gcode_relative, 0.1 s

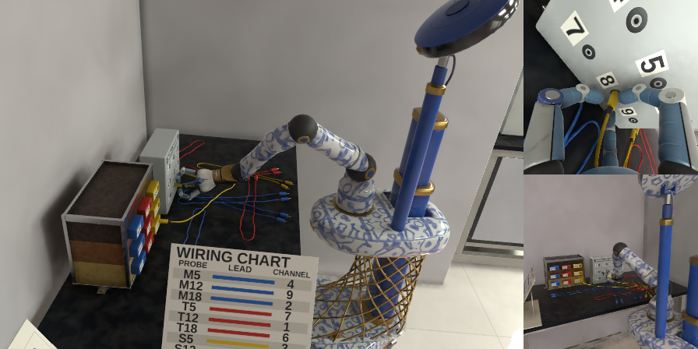R 733 -98 46, 92 -18 -34, 0 -88 47, 25, tips 0 -20 131, 18 10 130, -19 9 132. Base. Camera 710 1411 990, -17 -85 -50, -99 15 7

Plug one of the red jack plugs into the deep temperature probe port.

G91 G1 X-7.3 Y1.3 Z2.4 A0.0 B0.0 C0.0 S36.8
M100 (thumb) 0.0 -5.5 0.5
M100 (index) 5.8 2.2 0.3
M100 (middle) -5.0 2.7 -0.5
